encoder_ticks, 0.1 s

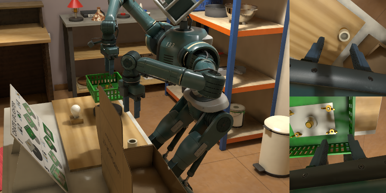R joints 142 19 -126 109 -46 66 59, 381 -65 944, 2 0 -100, 11 -99 0, 44. L joints 102 72 -88 111 -81 101 -121, 399 341 909, 0 -1 -100, -32 95 -1, 58. Torso joints 256. Base. Camera 783 1568 1522, -31 -87 -39, -94 34 0
3659,2261,616,3292,1522,2802,2715,44,3214,2867,1042,3315,1128,3194,669,58,256,0,0,2048

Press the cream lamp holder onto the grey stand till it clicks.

3690,2361,609,3317,1507,2866,2671,44,3155,2902,1017,3298,1072,3130,621,58,256,0,0,2048
